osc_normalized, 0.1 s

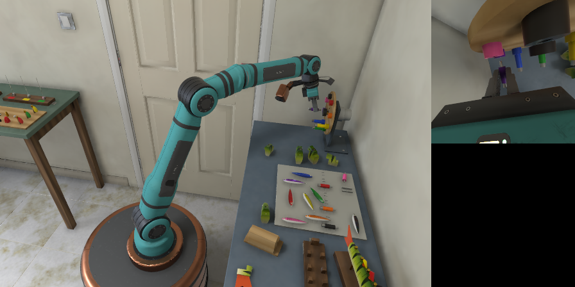R 710 565 149, 32 2 -95, 3 -100 -1, 13. Base. Camera 518 -733 875, -18 77 -61, 97 22 0

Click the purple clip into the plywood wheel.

[0.010, -0.002, 0.001, 0.001, -0.006, 0.000, 1.00, 0.000, 0.000, 0.000]
